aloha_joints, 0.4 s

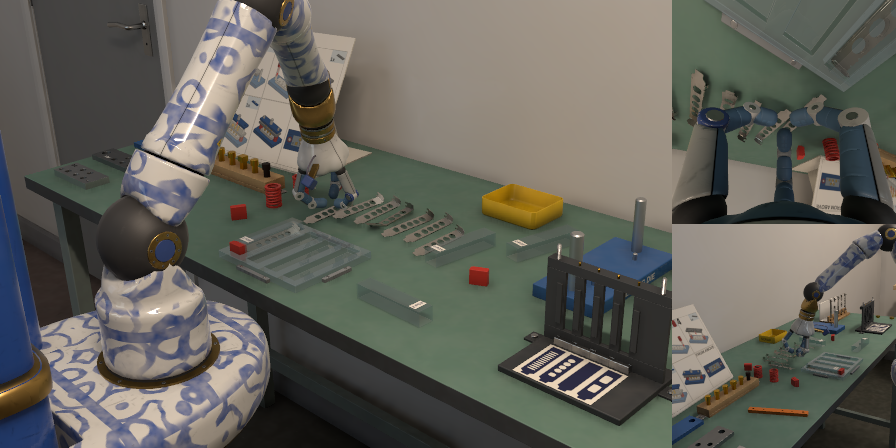R joints 1 34 31 101 -29 34 -47, 559 210 45, 26 13 -96, -6 99 11, 17, tips 0 -17 133, 14 8 133, -14 8 133. Torso joints 497. Base. Camera -448 -943 663, 61 69 -40, 74 -67 -4
[0.014, 0.602, 0.536, 1.770, -0.511, 0.593, -0.829, 0.12, 0.000, -0.017, 0.133, 0.014, 0.008, 0.133, -0.014, 0.008, 0.133, 0.497, 0.000, 0.000, 0.000]

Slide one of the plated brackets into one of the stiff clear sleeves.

[-0.059, 0.632, 0.510, 1.717, -0.548, 0.570, -0.783, 0.12, 0.000, -0.017, 0.133, 0.014, 0.008, 0.133, -0.014, 0.008, 0.133, 0.497, 0.000, 0.000, 0.000]
